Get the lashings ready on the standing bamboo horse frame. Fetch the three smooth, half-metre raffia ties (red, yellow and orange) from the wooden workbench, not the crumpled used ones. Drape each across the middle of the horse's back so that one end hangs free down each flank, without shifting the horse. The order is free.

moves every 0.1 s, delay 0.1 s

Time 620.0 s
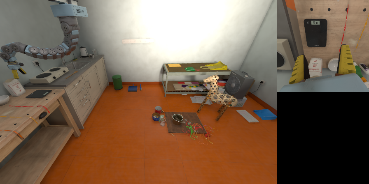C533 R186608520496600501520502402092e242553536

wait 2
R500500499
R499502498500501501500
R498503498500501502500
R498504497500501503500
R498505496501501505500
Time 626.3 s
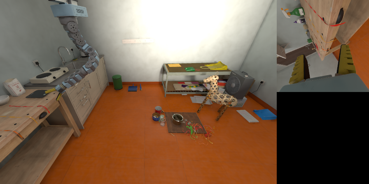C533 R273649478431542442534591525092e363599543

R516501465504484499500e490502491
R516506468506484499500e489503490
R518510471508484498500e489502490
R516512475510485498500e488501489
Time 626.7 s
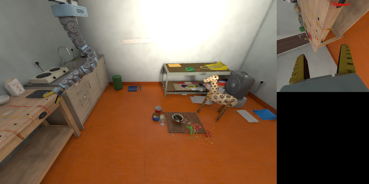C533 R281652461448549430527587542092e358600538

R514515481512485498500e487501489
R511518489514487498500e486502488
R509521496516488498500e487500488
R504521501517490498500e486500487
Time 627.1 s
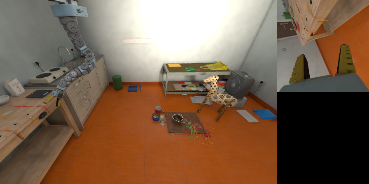C533 R286658455461563432520577560092e354600534

R499520507519492500500e487500488
R495519513520493501500e487499488
R490516517520494502500e487499489
R486512519519495504500e488499489
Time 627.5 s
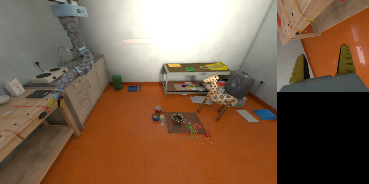C533 R285668460468581451509554584092e348600528

R485509520518497504500e490498490
R484506520516498504500e491499491
R483503519514499504500e492499492
R485500516512500504500e493499493
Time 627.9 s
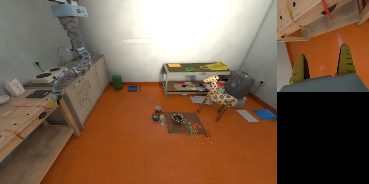C533 R279671468465588469503535594092e345600525

R488499512509501503500e494499494
R492500509506500502500
R496500505504500501500
R499500502
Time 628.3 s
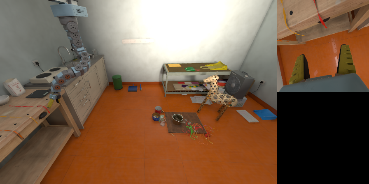C533 R274671473461590480503523597092e342600523

hold
hold
hold
R496505500500500500494
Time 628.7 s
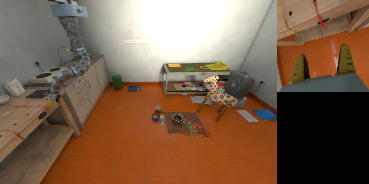C533 R274671473461590480503523597092e342600523

R490512501500500500478
R482520502
R475527502499500500471
R469531503499500500500
